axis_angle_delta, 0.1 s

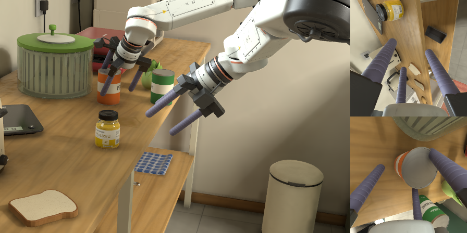R 638 -697 67, 26 -44 -86, 44 -74 51, 106. L 574 -198 140, 65 -29 -71, -64 30 -71, 74. Camera 809 1031 573, -20 -92 -33, -98 18 8

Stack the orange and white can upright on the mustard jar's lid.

right position: 0.0 0.0 0.0; gripper: 7.1
left position: 0.0 0.0 0.0
